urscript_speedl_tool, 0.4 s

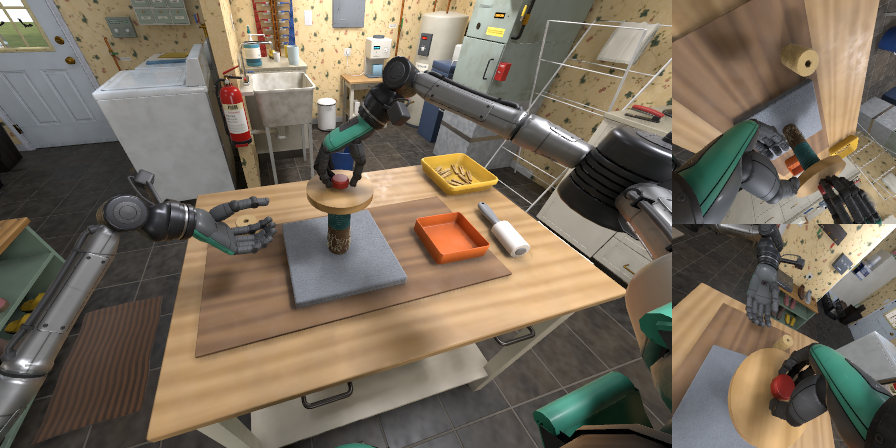R 15 304 479, 2 100 -1, -100 2 2, 37, tips 15 22 124, 21 73 126, 4 74 125, -12 68 122, -27 69 109. L -140 332 400, 86 -3 50, 4 -99 -11, 42, tips 15 -18 124, 21 -75 125, 4 -76 126, -12 -76 122, -27 -78 109. Base. Head -19 40. Camera 554, 1 67 74, 100 -1 0

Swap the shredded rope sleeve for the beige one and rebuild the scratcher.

speedl(in_tool([0.004, 0.004, 0.000, 0.00, 0.01, 1.85]), a=5) # right
rq_move(131) # right
set_thumb([0.000, -0.009, 0.000]) # right
set_index([0.000, 0.007, 0.000]) # right
set_middle([0.000, 0.008, 0.000]) # right
set_ring([0.000, 0.020, 0.000]) # right
set_little([0.000, 0.023, 0.000]) # right
speedl(in_tool([0.000, 0.000, 0.000, 0.00, 0.00, 0.00]), a=5) # left
rq_move(144) # left
set_thumb([0.000, 0.000, 0.000]) # left
set_index([0.000, 0.000, 0.000]) # left
set_middle([0.000, 0.000, 0.000]) # left
set_ring([0.000, 0.000, 0.000]) # left
set_little([0.000, 0.000, 0.000]) # left
set_base([0.000, 0.000, 0.000])
set_head([0.00, 0.00])
